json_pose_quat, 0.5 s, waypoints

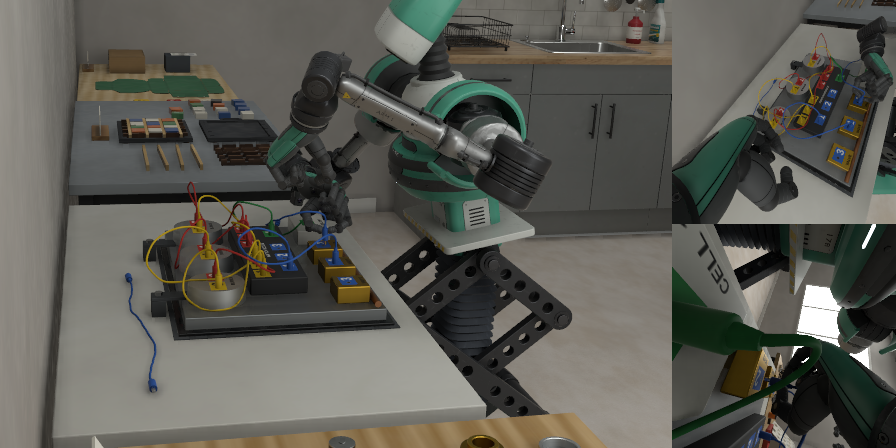R 302 83 93, 27 80 -54, -93 36 8, 1, tips 18 34 106, 19 56 108, 7 45 64, -10 43 57, -21 41 52. L 401 368 261, -42 -13 -90, -73 63 25, 12, tips 17 -28 106, 18 -66 107, 7 -44 74, -10 -40 66, -21 -39 60. Base. Camera 763 1915 680, -24 -93 -29, -97 24 4
{"right": {"position": [0.302, 0.083, 0.093], "rotation": [0.376, -0.478, 0.735, 0.300], "gripper": 0.001, "thumb": [0.018, 0.034, 0.106], "index": [0.019, 0.056, 0.108], "middle": [0.007, 0.045, 0.064], "ring": [-0.010, 0.043, 0.057], "little": [-0.021, 0.041, 0.052]}, "left": {"position": [0.401, 0.368, 0.261], "rotation": [0.221, 0.426, -0.877, -0.034], "gripper": 0.012, "thumb": [0.017, -0.028, 0.106], "index": [0.018, -0.066, 0.107], "middle": [0.007, -0.044, 0.074], "ring": [-0.010, -0.040, 0.066], "little": [-0.021, -0.039, 0.060]}, "base": [0.000, 0.000, 0.000]}

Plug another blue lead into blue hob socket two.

{"right": {"position": [0.302, 0.083, 0.084], "rotation": [0.376, -0.479, 0.735, 0.299], "gripper": 0.000, "thumb": [0.019, 0.040, 0.104], "index": [0.020, 0.051, 0.106]}, "left": {"thumb": [0.017, -0.027, 0.106], "middle": [0.007, -0.044, 0.075], "little": [-0.021, -0.039, 0.059]}}
